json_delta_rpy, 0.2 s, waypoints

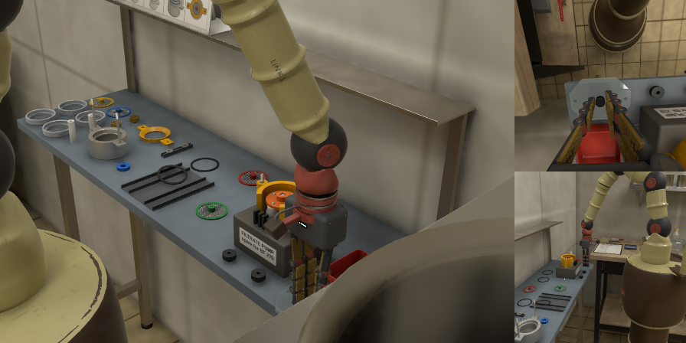R 369 -341 28, 0 0 -100, 37 93 0, 22. Camera -467 -687 748, 78 41 -48, 47 -88 0

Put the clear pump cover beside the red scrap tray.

{"arm": {"position": {"x": 0.8, "y": -0.2, "z": 0.3}, "rotation": {"roll": 0.0, "pitch": 0.1, "yaw": 0.0}, "grip": 0.45}}
